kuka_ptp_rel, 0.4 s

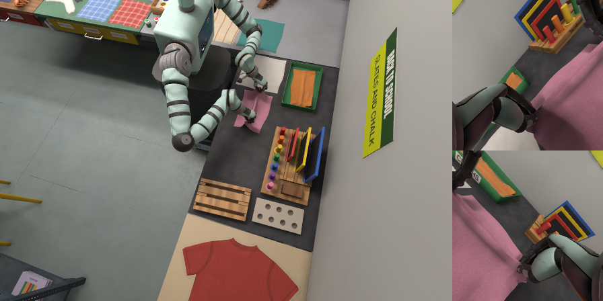R joints 31 70 -53 139 47 -91 106, 369 -231 63, 0 0 -100, 100 -1 0, 0, tips 14 32 103, 18 42 103, 3 38 105. L joints 47 14 -64 114 56 -132 125, 376 -37 63, -1 0 -100, -100 4 1, 0, tips 14 -33 103, 17 -45 105, 3 -46 104. Torso joints 264. Base. Camera 467 -766 1049, -16 32 -93, 96 29 -6

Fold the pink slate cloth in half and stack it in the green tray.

R: PTP_REL {A1 4.96, A2 1.18, A3 2.57, A4 -0.12, A5 8.13, A6 -2.01, A7 -0.69}
L: PTP_REL {A1 1.76, A2 -1.98, A3 4.99, A4 0.06, A5 6.28, A6 -8.01, A7 2.80}
L: GRIP(0.4)
